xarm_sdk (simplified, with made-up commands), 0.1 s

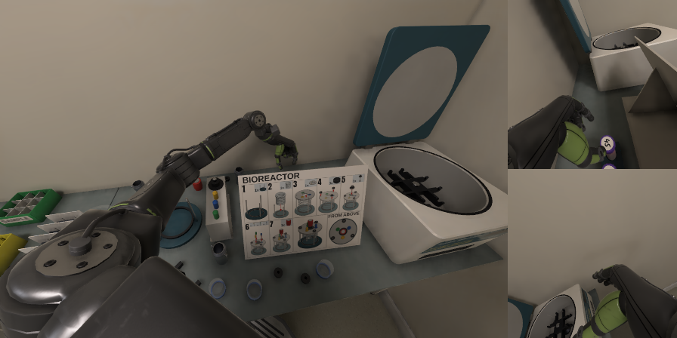R 353 -377 1313, 85 21 -49, 16 -98 -15, 96, tips 15 -12 123, 21 106 124, 4 106 125, -13 107 122, -28 104 102. L 603 175 974, -19 -32 -93, -84 54 -1, 31, tips 15 -15 125, 15 -79 126, 6 -43 74, -10 -40 66, -21 -39 60. Base. Head 30 44. Camera 94 40 1431, 63 36 -69, 50 -87 0
right.set_servo_cartesian([352.6, -376.9, 1312.9, -163.1, -59.4, -5.4])
right.set_gripper_position(850)
right.move_thumb(14.9, -12.0, 123.1)
right.move_index(21.1, 105.6, 124.2)
right.move_middle(3.9, 106.3, 125.3)
right.move_ring(-12.5, 106.7, 121.6)
right.move_little(-28.2, 104.4, 102.2)
left.set_servo_cartesian([602.8, 174.7, 974.0, -179.2, -22.0, -123.0])
left.set_gripper_position(278)
left.move_thumb(14.6, -14.8, 124.6)
left.move_index(15.0, -78.9, 125.7)
left.move_middle(6.2, -43.5, 74.5)
left.move_ring(-9.9, -40.0, 66.4)
left.move_little(-21.3, -38.7, 59.9)
base.move(0.0, 0.0, 0.0)
head.move(29.7, 43.6)

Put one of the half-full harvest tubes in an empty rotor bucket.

right.set_servo_cartesian([352.7, -377.1, 1312.8, -163.1, -59.5, -5.4])
left.set_servo_cartesian([584.1, 195.9, 976.5, -179.4, -17.8, -137.4])
left.set_gripper_position(277)
left.move_thumb(14.7, -14.6, 124.6)
left.move_index(15.0, -79.0, 125.7)
left.move_middle(5.6, -43.3, 74.3)
left.move_ring(-9.9, -40.0, 66.6)
left.move_little(-21.2, -38.5, 59.4)
base.move(-0.2, -0.1, 0.0)
